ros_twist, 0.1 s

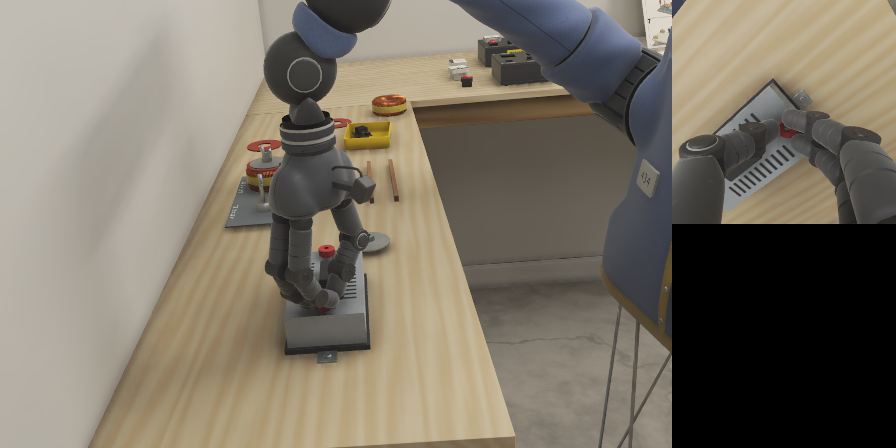R 679 149 75, 0 1 -100, 81 58 0, 6, tips 0 -16 175, 15 7 174, -15 18 178. Camera 746 914 494, -10 -91 -40, -98 15 -9

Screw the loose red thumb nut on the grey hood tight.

twist: {linear: {x: 0.000, y: 0.000, z: 0.000}, angular: {x: 0.00, y: 0.00, z: 0.00}}
gripper: {position: 0.020}
thumb: {thumb_x: 0.000, thumb_y: -0.038, thumb_z: 0.010}
index: {index_x: 0.000, index_y: 0.072, index_z: 0.016}
middle: {middle_x: 0.000, middle_y: 0.027, middle_z: 0.000}
